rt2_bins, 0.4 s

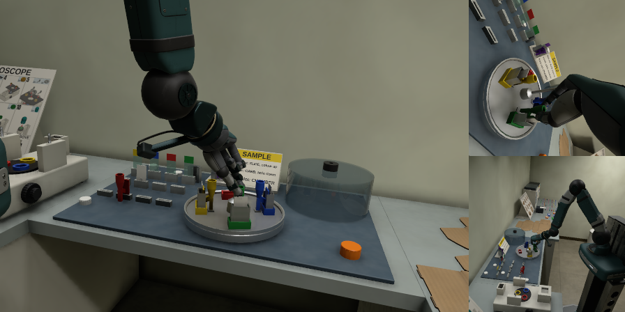R 396 -354 98, -3 -49 -87, 95 -28 13, 5, tips 16 31 125, 16 60 126, 6 44 69. Base. Camera -186 -270 313, 96 -12 -26, -10 -99 7

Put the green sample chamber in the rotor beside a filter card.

0 128 128 128 128 128 128 212 128 120 128 127 138 127 128 128 130 128 128 128
